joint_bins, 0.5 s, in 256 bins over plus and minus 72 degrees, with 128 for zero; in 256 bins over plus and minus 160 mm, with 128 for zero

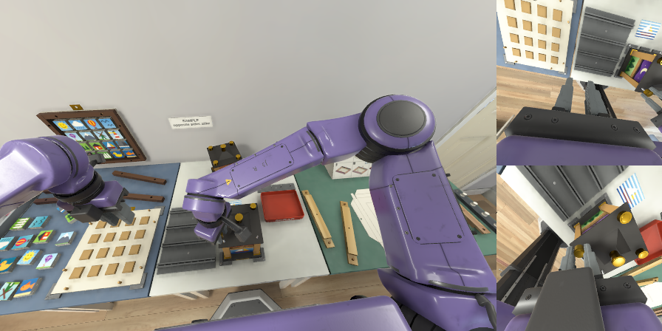R joints 119 8 72 115 90 80 -167, 314 54 211, 0 -1 -100, 88 -47 0, 20. L joints 112 83 88 134 -27 -129 -81, 350 290 302, 0 0 -100, 1 -100 0, 26. Torso joints 789. Base. Camera 129 -9 704, 67 -8 -74, -11 -99 0

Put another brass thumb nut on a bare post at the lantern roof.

127 129 127 130 127 126 130 42 128 128 128 128 128 128 128 69 128 128 128 128
